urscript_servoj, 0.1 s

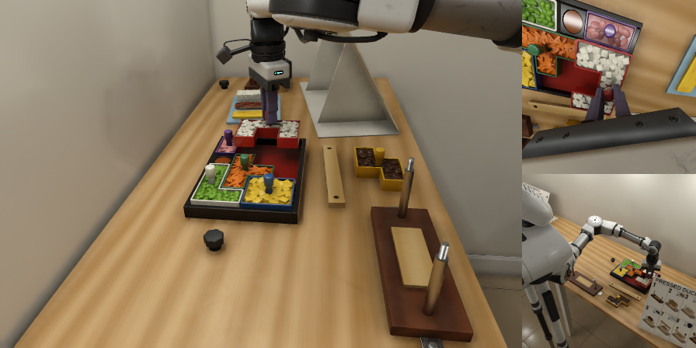R joints -29 101 99 97 -100 -79 -107, 741 -174 89, 0 0 -100, 65 -76 0, 17. Torso joints 675. Base. Camera 469 554 407, 33 -80 -51, -93 -36 -4
servoj([-0.4992, 1.7706, 1.7334, 1.6940, -1.7540, -1.3841, -1.8712])
rq_move(216)
set_torso([0.675])
set_base([0.000, 0.000, 0.0000])

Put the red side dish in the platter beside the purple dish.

servoj([-0.5021, 1.7691, 1.7347, 1.6991, -1.7503, -1.3824, -1.8724])
rq_move(255)
set_base([0.000, 0.000, -0.0002])
